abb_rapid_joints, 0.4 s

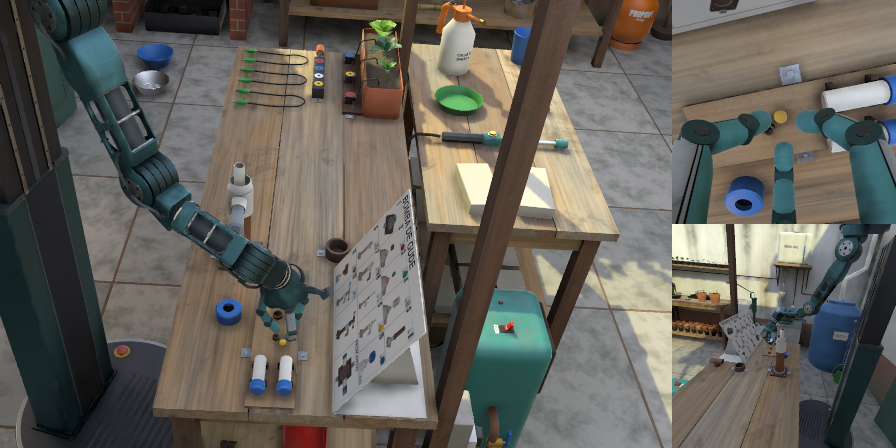R joints 17 20 61 42 -74 88, 514 -58 72, 8 -1 -100, -44 -90 -2, 27, tips 0 -22 153, 18 11 152, -18 11 153. Torso joints 832. Base. Camera 815 -1048 1253, -16 74 -65, 96 27 7
MoveAbsJ [17.1,20.0,60.6,42.0,-73.6,87.8], vmax, fine, tool0;
g_MoveTo 26.6;
Set_thumb [0.0,-22.2,152.7];
Set_index [18.5,10.7,152.1];
Set_middle [-18.5,10.7,152.5];
Set_torso [832.0];
Set_base [0.0,0.0,0.0];

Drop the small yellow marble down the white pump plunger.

MoveAbsJ [16.9,22.8,53.3,41.4,-72.7,88.4], vmax, fine, tool0;
Set_thumb [0.0,-22.3,152.7];
Set_index [17.9,10.5,151.5];
Set_middle [-18.6,10.9,152.5];
Set_base [-0.1,0.0,0.0];
